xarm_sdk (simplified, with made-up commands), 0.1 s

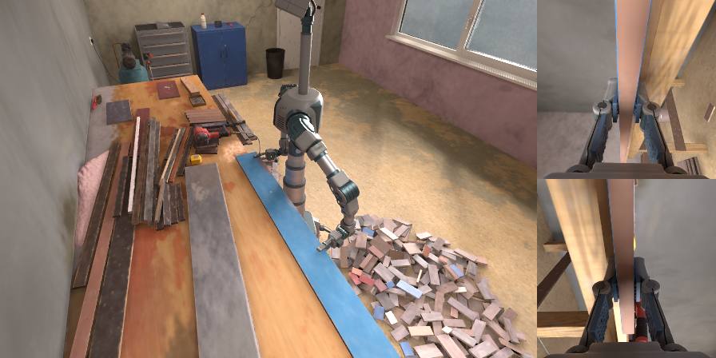R 231 -301 747, 95 32 -1, 0 1 100, 14. L -57 533 747, 79 61 0, 0 1 -100, 14. Base. Camera 258 1504 1950, -5 -79 -61, -100 6 0
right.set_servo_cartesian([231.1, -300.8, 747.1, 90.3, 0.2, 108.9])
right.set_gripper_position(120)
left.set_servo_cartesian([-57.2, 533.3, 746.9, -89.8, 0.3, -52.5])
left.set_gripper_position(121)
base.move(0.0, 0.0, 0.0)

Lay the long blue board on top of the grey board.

right.set_servo_cartesian([230.8, -300.9, 748.3, 90.3, 0.2, 108.9])
right.set_gripper_position(5)
left.set_servo_cartesian([-56.7, 533.3, 748.8, -89.7, 0.4, -52.6])
left.set_gripper_position(0)
base.move(0.1, 0.1, 0.0)
